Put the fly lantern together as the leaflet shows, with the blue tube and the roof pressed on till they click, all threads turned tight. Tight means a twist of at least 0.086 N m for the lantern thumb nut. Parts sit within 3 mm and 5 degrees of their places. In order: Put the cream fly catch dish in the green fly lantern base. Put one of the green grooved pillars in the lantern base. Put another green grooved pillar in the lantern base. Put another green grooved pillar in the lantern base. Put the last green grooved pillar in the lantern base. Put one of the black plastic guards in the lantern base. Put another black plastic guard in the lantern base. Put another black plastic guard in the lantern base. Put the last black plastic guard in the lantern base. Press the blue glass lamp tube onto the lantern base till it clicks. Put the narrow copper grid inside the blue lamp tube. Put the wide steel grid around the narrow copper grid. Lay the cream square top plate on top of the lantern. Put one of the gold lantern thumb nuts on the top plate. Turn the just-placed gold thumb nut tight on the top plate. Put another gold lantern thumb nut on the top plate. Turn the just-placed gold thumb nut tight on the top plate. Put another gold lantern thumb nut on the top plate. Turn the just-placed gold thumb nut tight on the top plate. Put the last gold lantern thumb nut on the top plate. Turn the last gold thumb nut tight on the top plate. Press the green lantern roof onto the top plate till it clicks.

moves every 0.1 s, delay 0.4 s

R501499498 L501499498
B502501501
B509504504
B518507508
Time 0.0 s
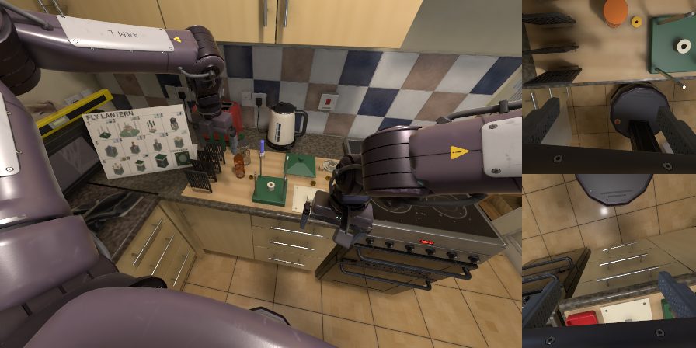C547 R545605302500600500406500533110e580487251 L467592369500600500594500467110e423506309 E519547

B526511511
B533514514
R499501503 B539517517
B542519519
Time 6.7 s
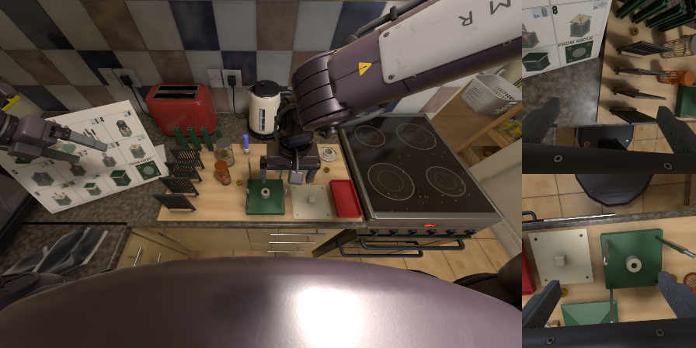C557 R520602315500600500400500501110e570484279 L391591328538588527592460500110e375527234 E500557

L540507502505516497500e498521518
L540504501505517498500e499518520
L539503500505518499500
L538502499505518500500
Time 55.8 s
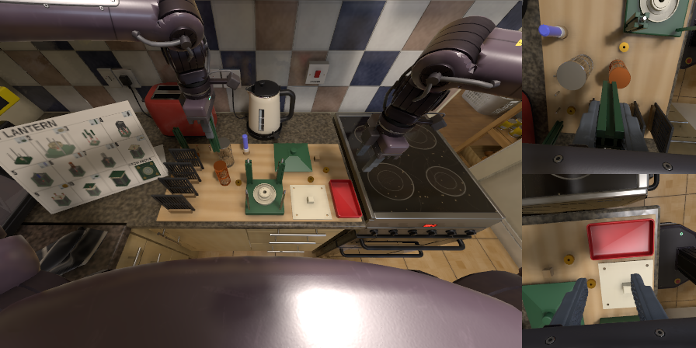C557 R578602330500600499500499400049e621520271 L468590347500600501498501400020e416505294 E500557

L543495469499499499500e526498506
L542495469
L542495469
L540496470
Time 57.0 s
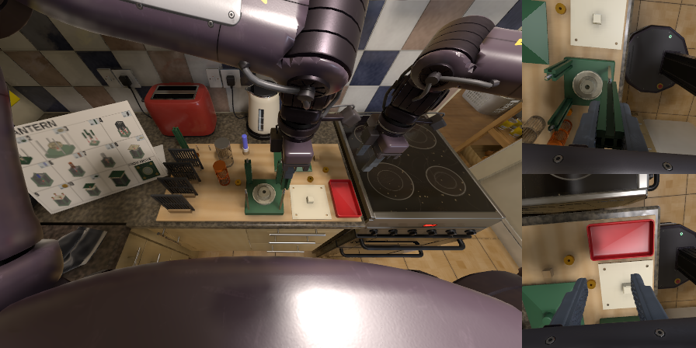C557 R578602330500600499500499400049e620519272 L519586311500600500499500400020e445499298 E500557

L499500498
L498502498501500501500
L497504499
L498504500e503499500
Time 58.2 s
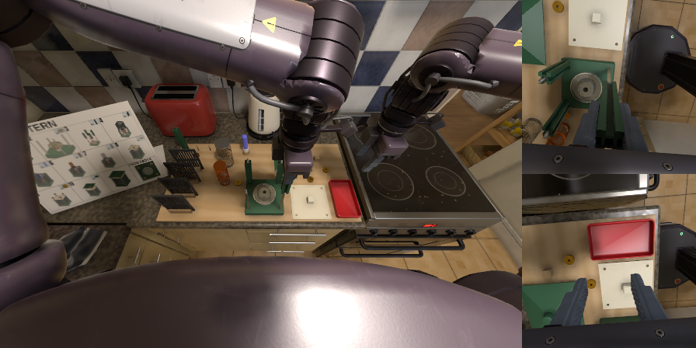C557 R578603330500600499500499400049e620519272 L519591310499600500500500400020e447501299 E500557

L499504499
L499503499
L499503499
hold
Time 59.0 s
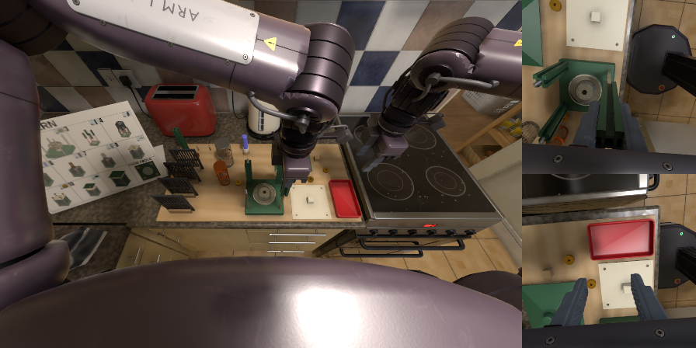C557 R578603330500600499500499400049e620519272 L519596310499600500500500400020e448503301 E500557

L498499499
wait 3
L499506499
L499514499
L499526499
L498536499
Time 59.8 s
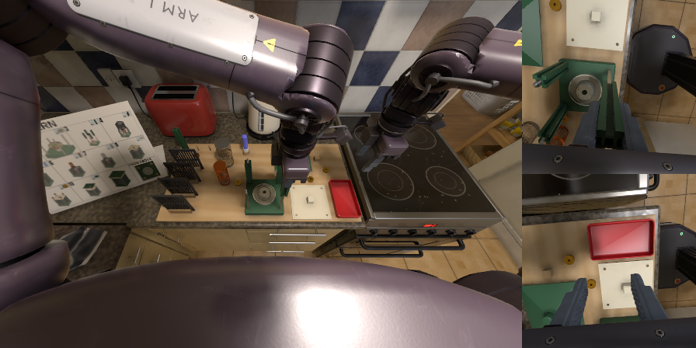C557 R578603330500600499500499400049e620519271 L519596310499600500500500400020e448503301 E500557

L498542499e510520511
L498543499e512521510
L499537499e511520509
L499530499e509517507
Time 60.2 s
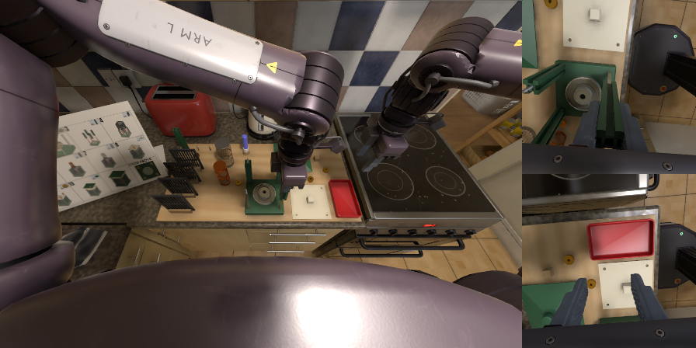C557 R578602330500600499500499400049e620519272 L519605311499600500500500400020e449507303 E500557

L498520499
L498511499500500500511
L499504499
hold
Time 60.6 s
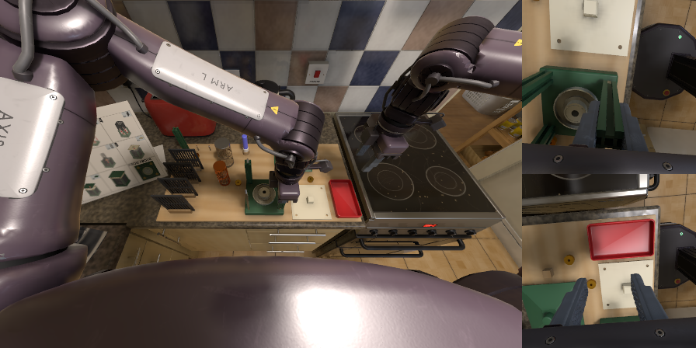C557 R578602330500600499500499400049e620519271 L519622310499600500500500400020e453516308 E500557

hold
hold
hold
hold
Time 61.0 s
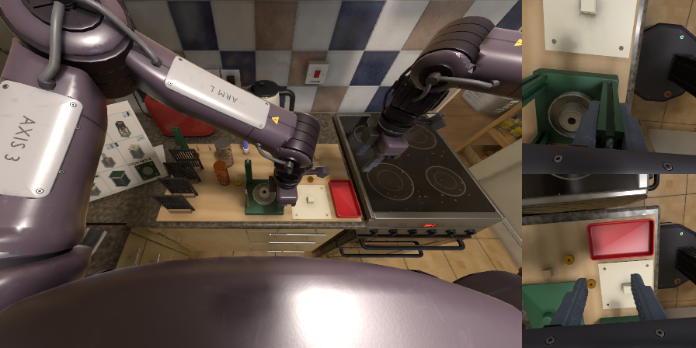C557 R578602330500600499500499400049e620519272 L519626311500600500500500400020e454519309 E500557

hold
L498493498
L499486499
L499474499
L498464499500501500507
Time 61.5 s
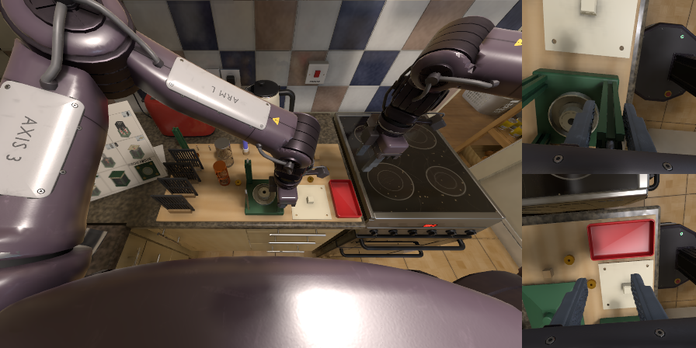C557 R578602330500600499500499400049e620519271 L519627311499600500500500400031e455519309 E500557

L496457501500505500500e490475488
L491456504500510500500
L480467512500513500500
L468482521500515500500
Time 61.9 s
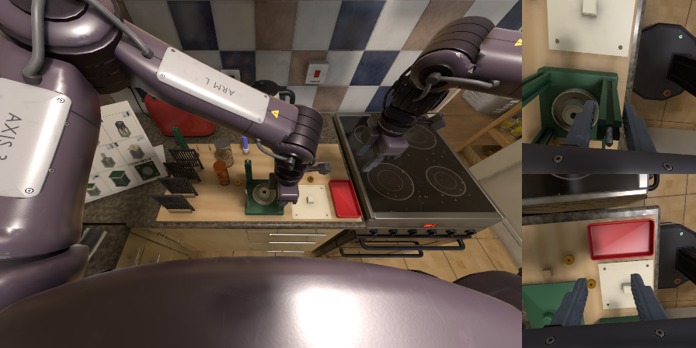C557 R578602330500600499500499400049e620519271 L519621311499600500500500400031e453516308 E500557

L460494528500517500500
L456502530500518500500e474495493
L456505530500518501500
L457504529501518501500
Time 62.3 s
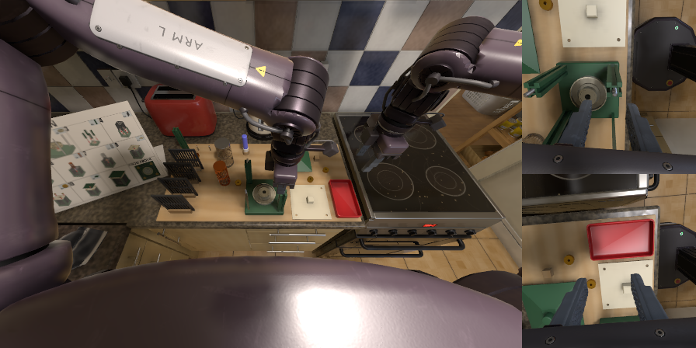C557 R578602330500600499500499400049e620519272 L515603314500600501487500401038e445506303 E500557

L457504529501518500500
L456504530500518500500
L455505530500518500500e480509499
L456505531500518500500e477518504
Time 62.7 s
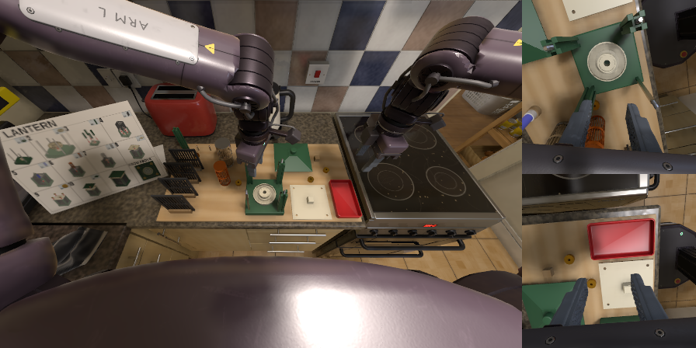C557 R578602330500600499500499400049e620519271 L497603327499600500461500408038e433503299 E500557

L456505530500518500500e478523506
L456505530501519500500e482520504
L456505529501519501500e489515503
L456504529500518501500e493514504
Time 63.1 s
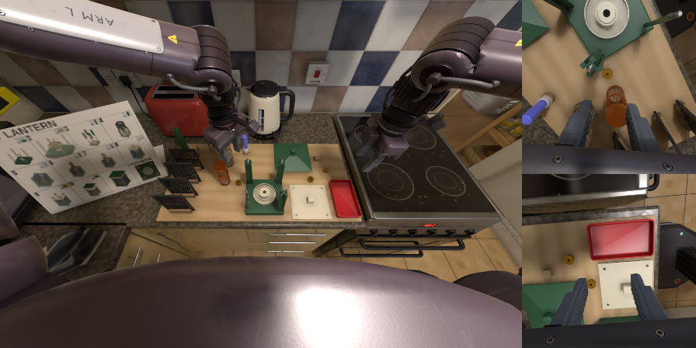C557 R578602330500600499500499400049e620520271 L478605341500600500437500422038e422505297 E500557

L457504529500518500500e497514506
L457505530501518500500e499514507
L457504530501518500500e504513509
L456504530500519501500e508516511
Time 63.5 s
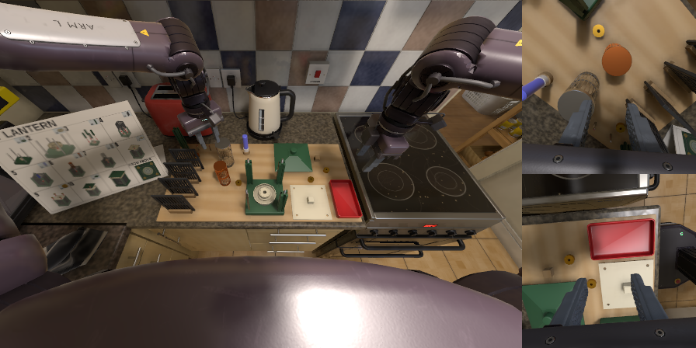C557 R578602330500600499500499400049e621520271 L459608355500600500418500443038e414513298 E500557

L457505529501519501500e513518515
L459505528500518500500e519521517
L465506524500515500500e522522517
L474508518501512500500e521521515
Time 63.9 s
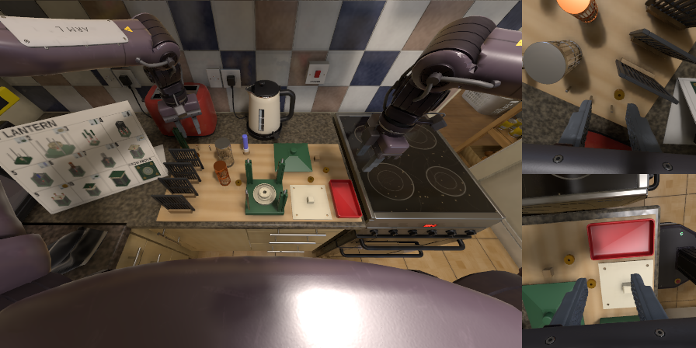C557 R578602330500600500500500400049e621520271 L440610369500600500406500467038e413518301 E500557

L485509510501508500500e516518511
L493509503501504501500e509515507
L498506499
hold
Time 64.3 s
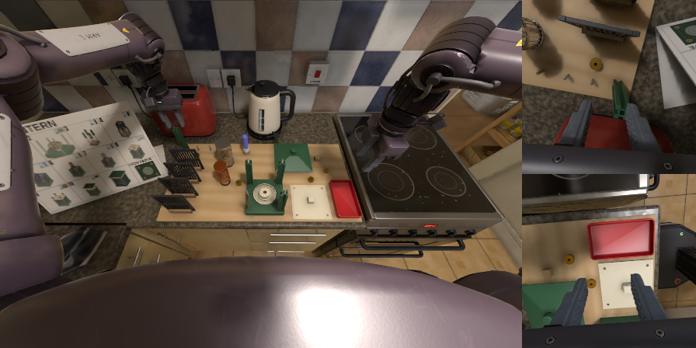C557 R578602330500600499500499400049e621520271 L422613381500600499400500493038e419526307 E500557

hold
hold
hold
L500499497
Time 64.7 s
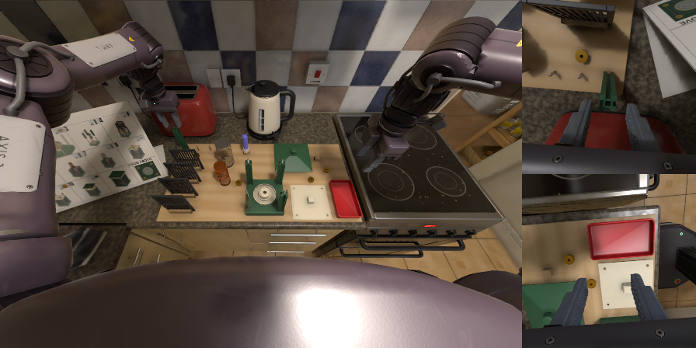C557 R578602330500600499500499400049e621520271 L418617385500600500400500501038e422532309 E500557

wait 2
L501500497
hold
L500500497
hold
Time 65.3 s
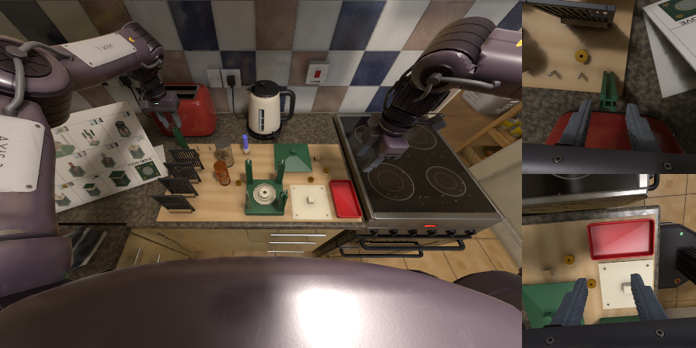C557 R578602330500600499500499400049e621520271 L418616385499600500400499500038e421531309 E500557

L500504497
L500511498500500499500
L499521498
L499528498e507525506
L500527498
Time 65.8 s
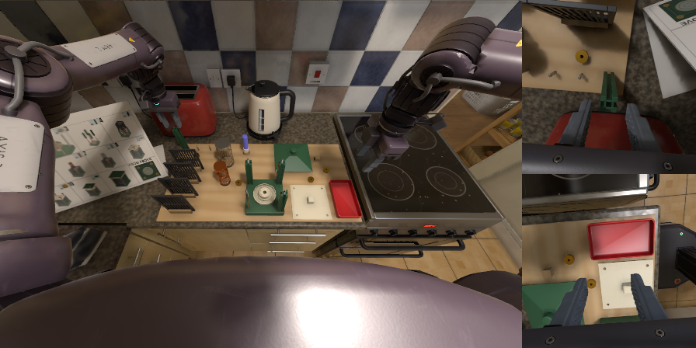C557 R578602330500600499500499400049e621520271 L418617385499600500400499500038e421531309 E500557

L500523497
L500515497
L500509497500500500500
L500504497
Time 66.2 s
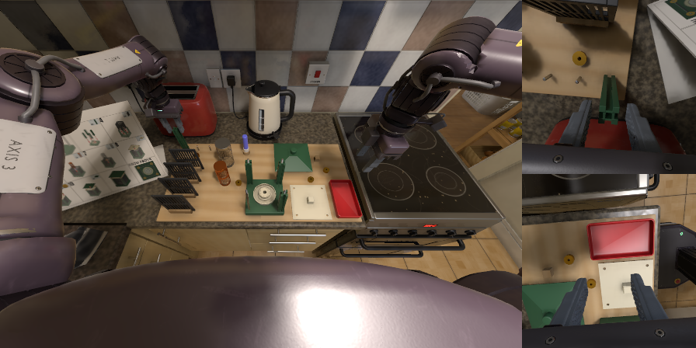C557 R578602330500600499500499400049e621520271 L418625385500600500400500500038e422537310 E500557

L500501497
hold
L500499497500500500477
hold
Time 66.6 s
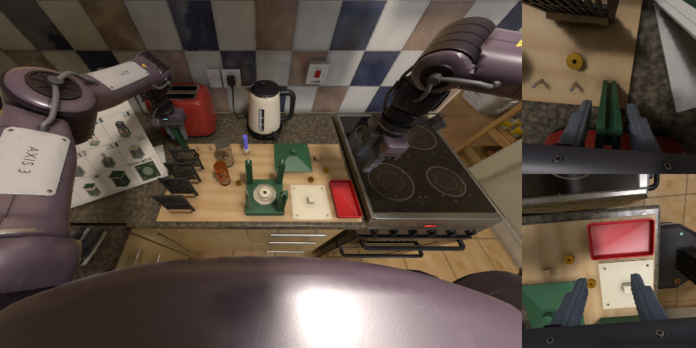C557 R578602330500600499500499400049e621520271 L418633385500600500400500500038e422542311 E500557

hold
hold
hold
hold
hold
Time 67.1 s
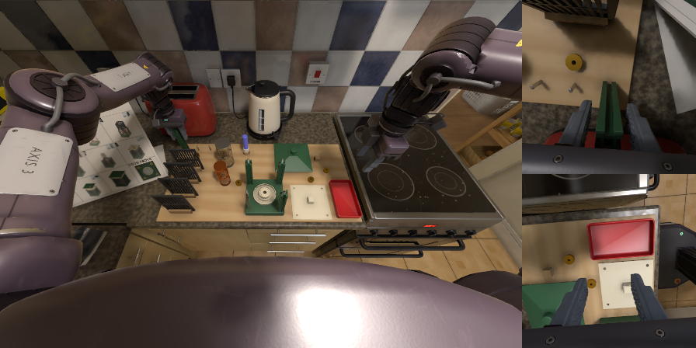C557 R578602330500600499500499400049e621520271 L418633385500600500400500500033e422542311 E500557

hold
L500493497500500500490
L500486497
L500476497
L502469495500497500500
L513467488500491500500
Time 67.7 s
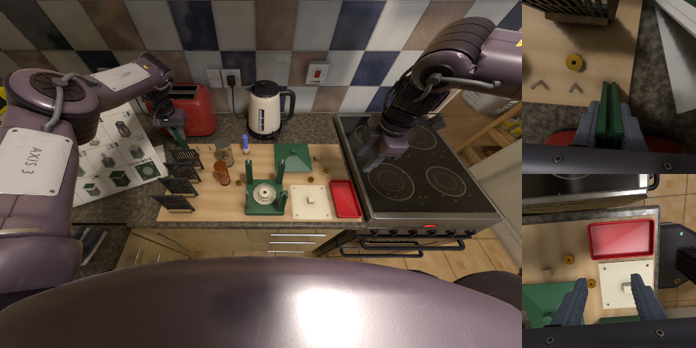C557 R578602330500600499500499400049e621520271 L418633385500600500400500501020e422542311 E500557

L526469479500485500500
L534472474500481500500
L538474472500479500500e489483490
L541476471500479500500e497477491
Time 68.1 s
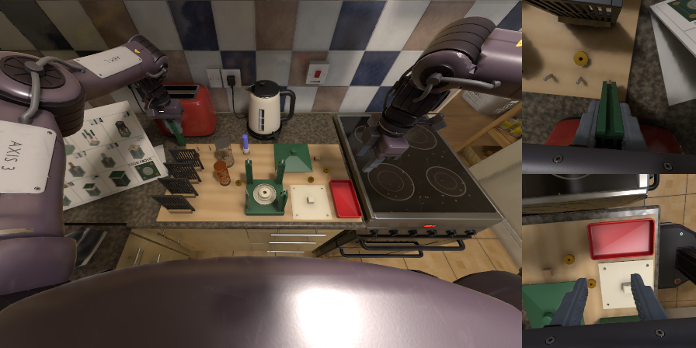C557 R578602330500600499500499400049e621520271 L419622384500600500400500497020e421537310 E500557

L541477471499479499500e503475492
L541477471499479499500e506477493
L541476471499479500500e509479495
L541477471499479500500e511479495
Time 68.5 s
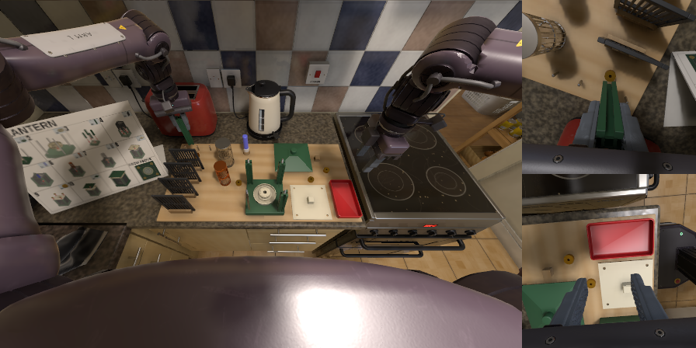C557 R578602330500600499500499400049e621520271 L435610373500600501405500468020e412527304 E500557

L540477471500479499500e512479495
L539478468500479499500e512480494
L537480465500478500500e512480493
L534484461499478500500e511481491
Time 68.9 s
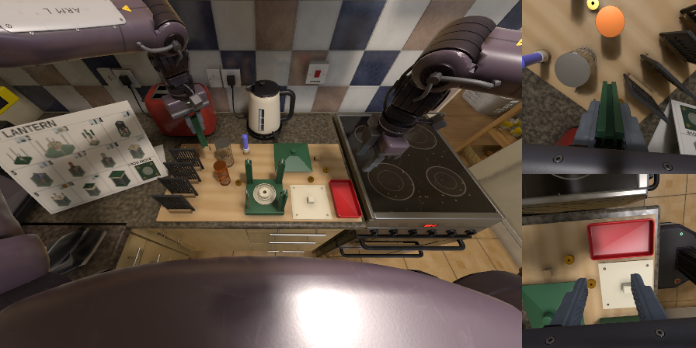C557 R578602330500600499500499400049e621520271 L453600361500600500420500440020e413516299 E500557

L532486458499479499500e508484491
L529488456500479499500e504489493
L526490454500479500500e504488493
L524493452499479500500e505491494
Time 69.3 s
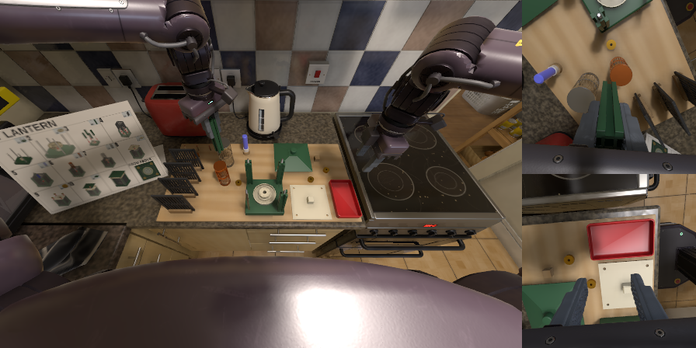C557 R578602330500600499500499400049e621520271 L470591347500600501444500417020e416506296 E500557

L524494453499479499500e505496498
L521497460499482499500
L516500469499486499500
L509505481500491499500
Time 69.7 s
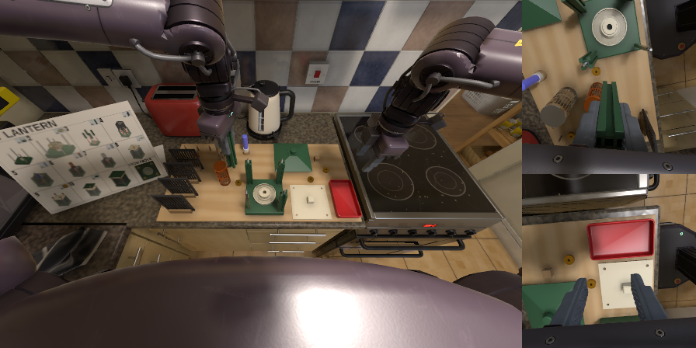C557 R578602330500600499500499400049e621520271 L483586327499600501472501404020e418500291 E500557

L504507491500495500500
L501505496
hold
hold
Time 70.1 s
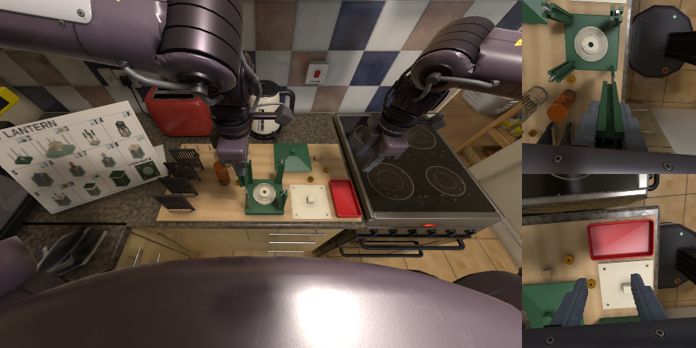C557 R578602330500600499500499400049e620519272 L491586312500600500496500400020e420499291 E500557

hold
hold
hold
L497500500
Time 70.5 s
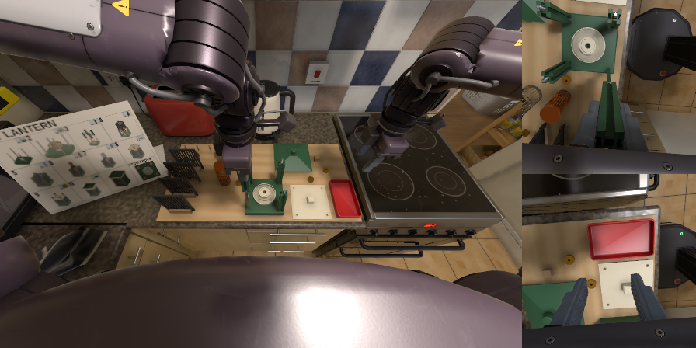C557 R578602330500600499500499400049e620519271 L492588310500600500499500400020e421500292 E500557

hold
hold
hold
hold
L499501499
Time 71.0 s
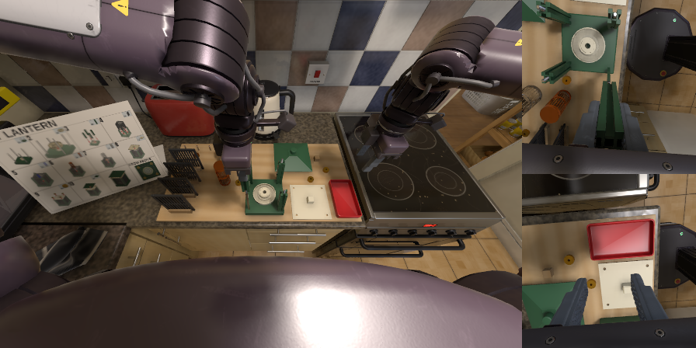C557 R578602330500600499500499400049e620519271 L492588311500600500499500400020e421500293 E500557

L499503498
L499505498
L499505499
L498505499
L498505499
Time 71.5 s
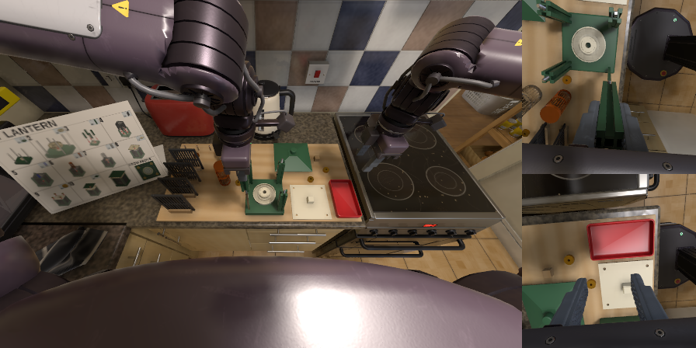C557 R578602330500600499500499400049e620519271 L492588311500600500499500400020e421500293 E500557

L499504498
L499504498
L499505499
L499505499
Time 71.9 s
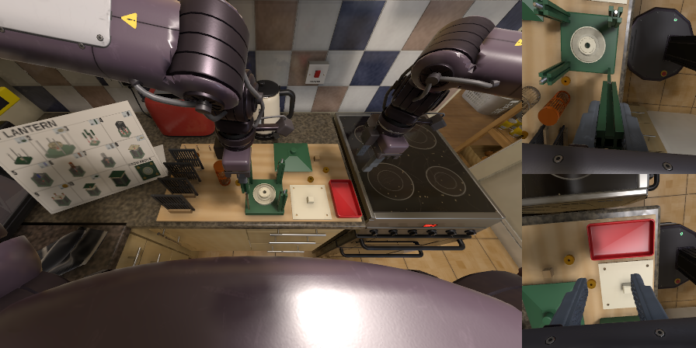C557 R578602330500600499500499400049e620519271 L492591311500600500499500400020e421501294 E500557

L499504499
L498504498
L499504498
L499503499
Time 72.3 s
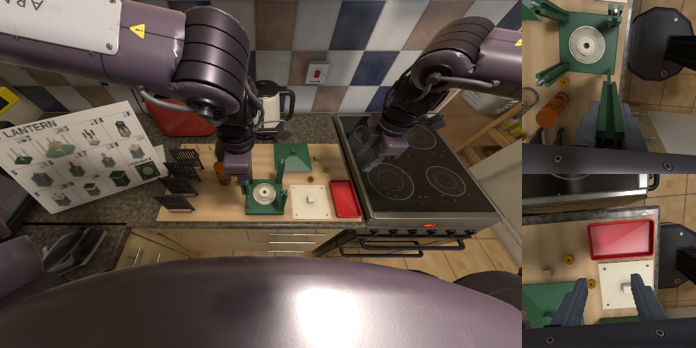C557 R578602330500600499500499400049e620519271 L492593311500600500499500400020e421502295 E500557

hold
hold
hold
L499506499
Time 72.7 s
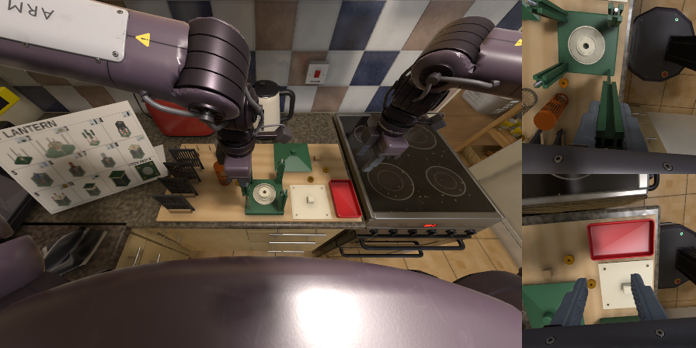C557 R578602330500600499500499400049e620519271 L492595311500600500499500400020e421503296 E500557

L499515499e503504505
L499526498e505509509
L499535499e507516514
L498542499e508520517
L498543499e509522517
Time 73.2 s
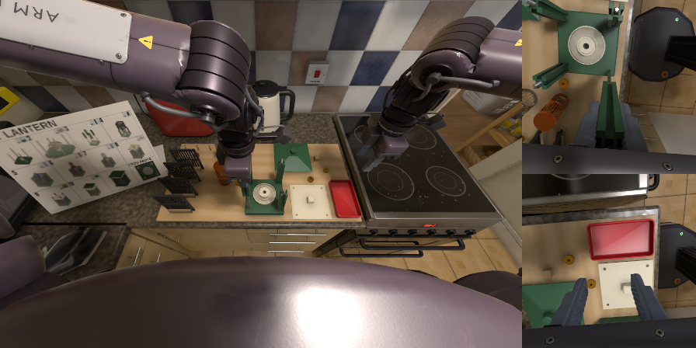C557 R578602330500600499500499400049e620520272 L492596311500600500499500400020e422504296 E500557

L499538499e509521515
L499530499e509517511
L499520499e505511507
L499511498500500500511e503506504
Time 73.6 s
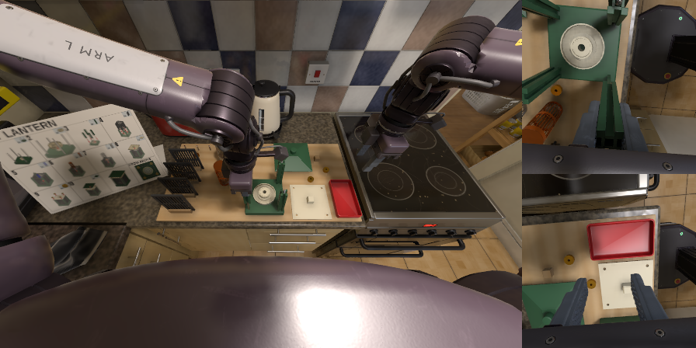C557 R578602330500600499500499400049e620519271 L492611311500600500499500400020e425510302 E500557

L498504499
hold
L499500499
hold
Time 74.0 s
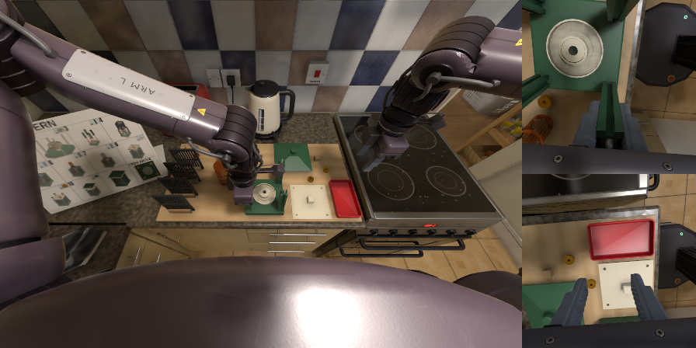C557 R578602330500600499500499400049e620519271 L492625311500600500499500400020e428517306 E500557

hold
hold
hold
L499494498
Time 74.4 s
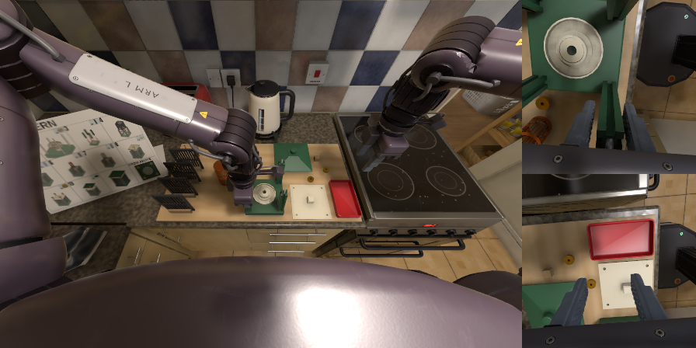C557 R578602330500600499500499400049e620519271 L492626311500600500499500400031e428518307 E500557

L498487499
L498478499
L499469499500500500495
L499463499
L497463500e491481486
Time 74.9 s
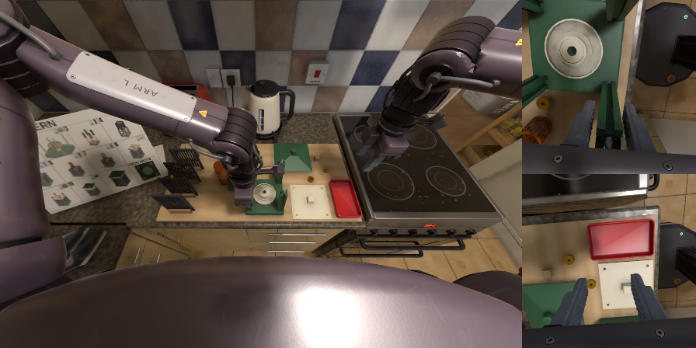C557 R578602330500600499500499400049e620519271 L492625310500600500499500400031e428517307 E500557

L490472506e488485487
L480483513
L470495521
L463503527
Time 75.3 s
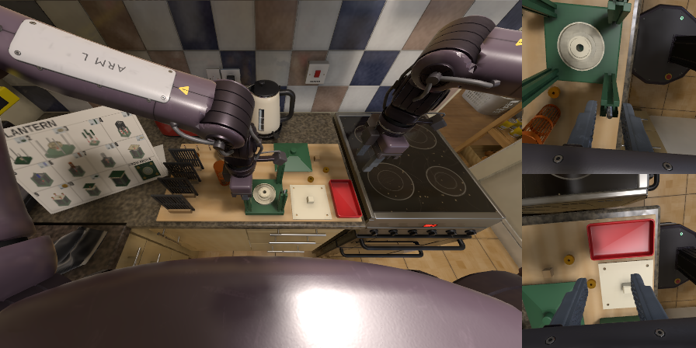C557 R578602330500600499500499400049e620519271 L492611311500600500499500400026e425511302 E500557

L460505529
L460505529e481504491
L460505529e484504492
L460504529e486505494
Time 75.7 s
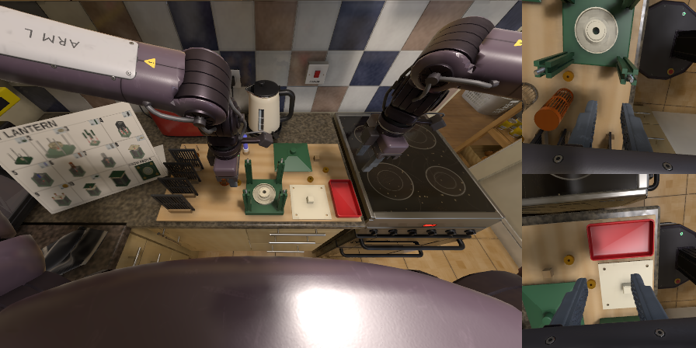C557 R578602330500600499500499400049e620519272 L482605318500600500499500400026e417508297 E500557

L460505529e488507496
L460505529e487514499
L460506529e489515501
L460505529e495510502
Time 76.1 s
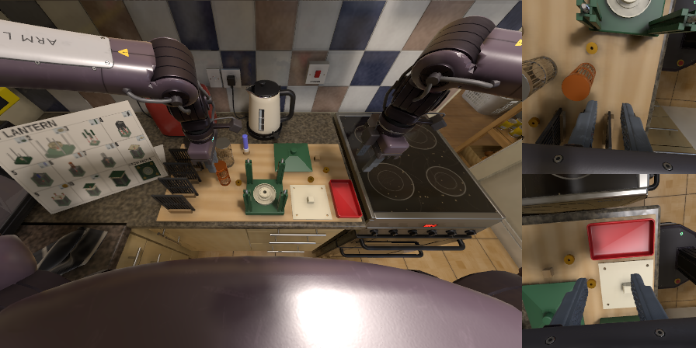C557 R578602330500600499500499400049e621520271 L465608332500600499499499400026e408510293 E500557

L461505528e499506503
L463505527501500500500e499510505
L469506522e499514507
L477508516
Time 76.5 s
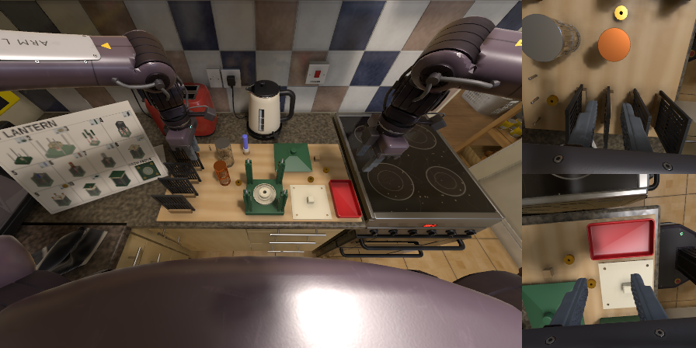C557 R578602330500600499500499400049e621520271 L447610345500600499499499400026e402515291 E500557

L487510509
L495510502
L499505499
hold
